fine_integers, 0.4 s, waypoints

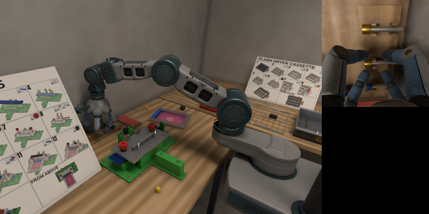R 737 191 41, 6 0 -100, 70 -71 4, 44, tips 0 -32 157, 32 0 157, 0 32 157, -31 0 157. Base. Camera 78 683 551, 50 -75 -44, -82 -57 5
73710,19131,4098,28824,11865,942,4440,0,-3169,15720,3157,0,15730,0,3171,15725,-3113,0,15734,0,0,0

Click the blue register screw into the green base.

73757,19157,3297,28824,11864,968,4394,0,-3103,15712,3165,0,15724,0,3178,15719,-3124,0,15730,2,1,-4
